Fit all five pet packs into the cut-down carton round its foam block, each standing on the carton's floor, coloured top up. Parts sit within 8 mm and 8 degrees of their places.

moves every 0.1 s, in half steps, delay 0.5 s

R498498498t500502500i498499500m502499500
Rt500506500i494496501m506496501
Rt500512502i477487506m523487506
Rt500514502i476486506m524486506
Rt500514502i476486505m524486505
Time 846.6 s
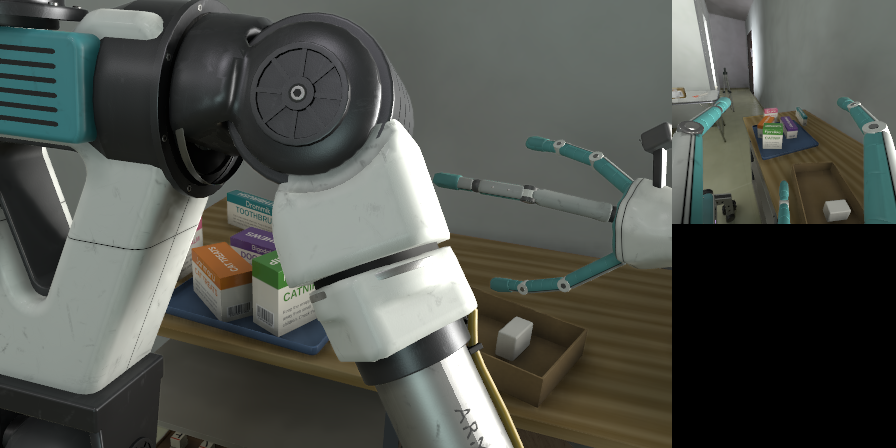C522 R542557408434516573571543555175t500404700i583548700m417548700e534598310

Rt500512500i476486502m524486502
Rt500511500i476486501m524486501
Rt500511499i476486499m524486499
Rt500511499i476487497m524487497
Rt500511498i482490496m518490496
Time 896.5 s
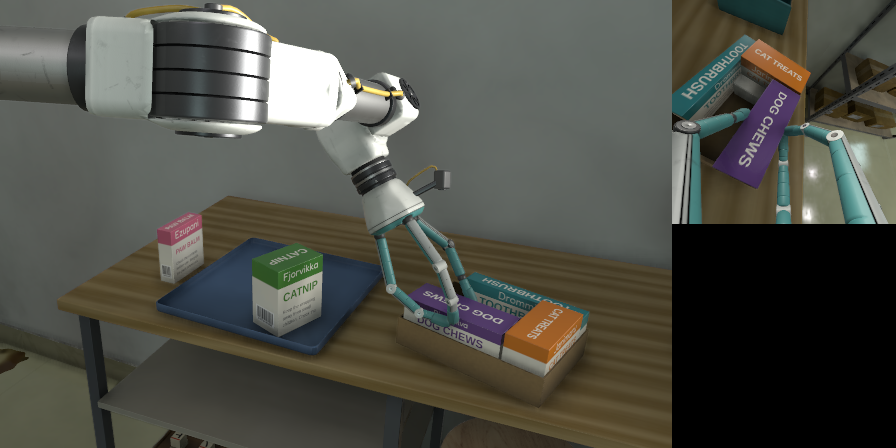C522 R539610432549577460437500422037t500437699i505502698m494502698e468520385

Rt500500501i504502499
Rt500501500i504502499
Ri506502501m494502501
Ri506501501m494501501
Rt500501500i503500502m495500502
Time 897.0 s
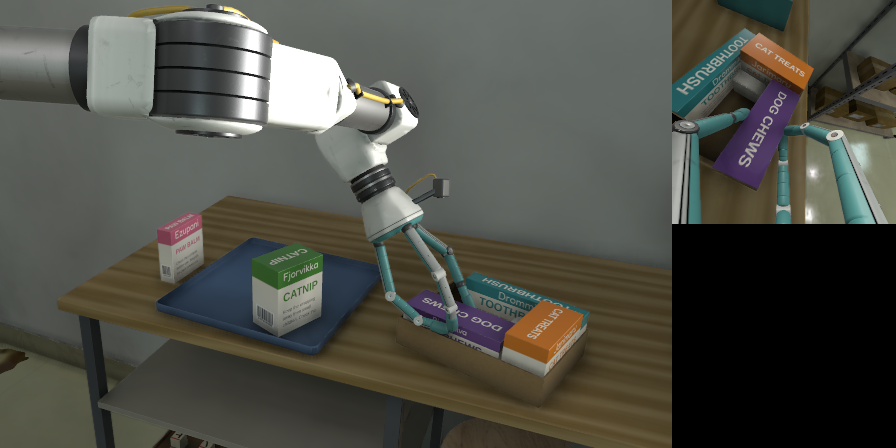C522 R539611433549577460437500422037t500436699i505502698m495502698e468520385

R495498497500500500500i498499501m501499501
Ri496499500m504499500
hold
Rt500501500
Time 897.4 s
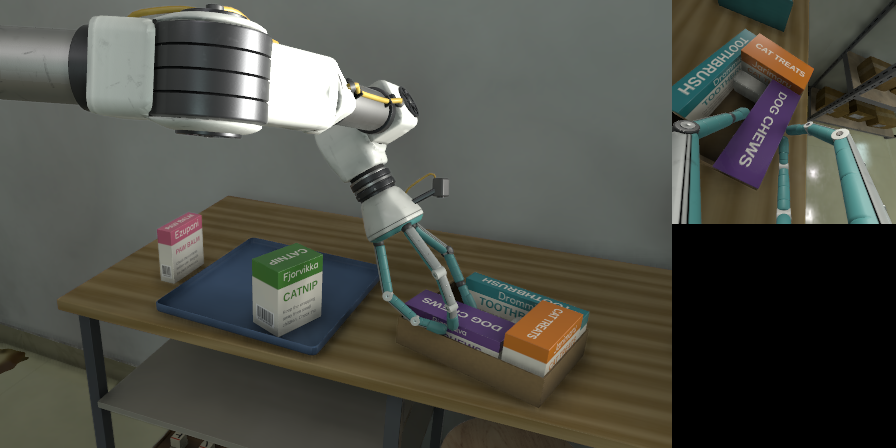C522 R539611433549577460437500422048t500435699i512506698m488505698e468520385

hold
Rt500501500
Rt500501500
hold
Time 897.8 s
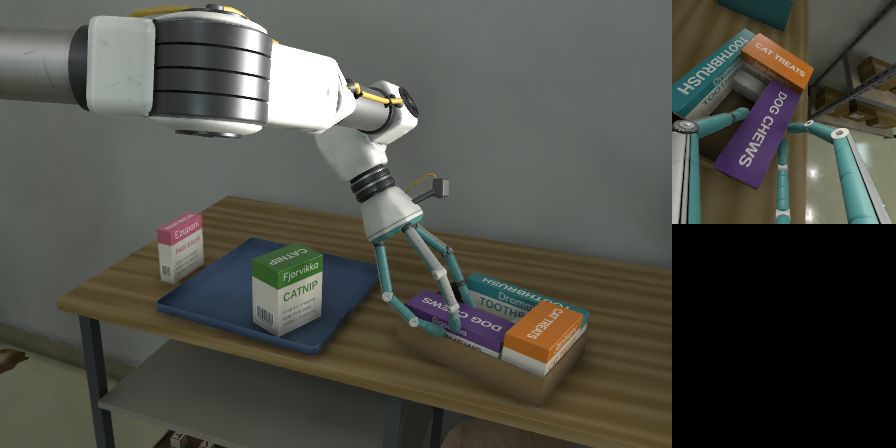C522 R539611433549577460437500422046t500434699i510505699m489505699e468520385

Rt500490499i500501501m501501501
Rt500489499
Rt500489499m500501501
Rt500496500
Rt500499501
Rt500500502
hold
Rt500498501
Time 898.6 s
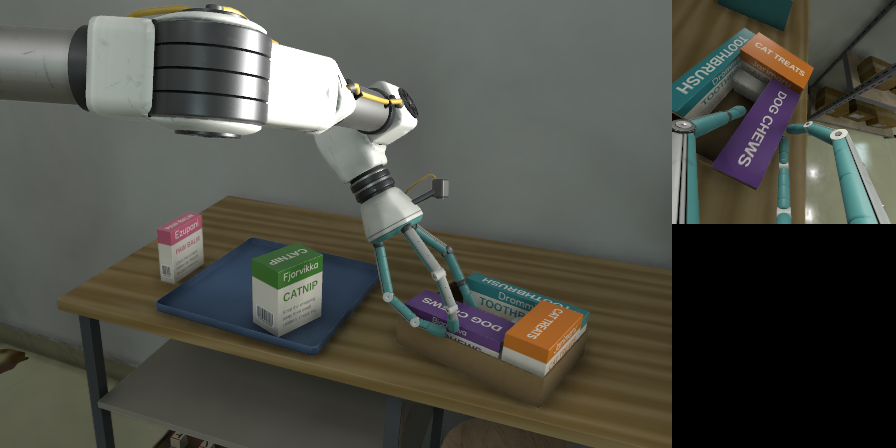C522 R539611432549577460437500422053t500423698i510506699m491505700e468520385

hold
Rt500498500
hold
hold
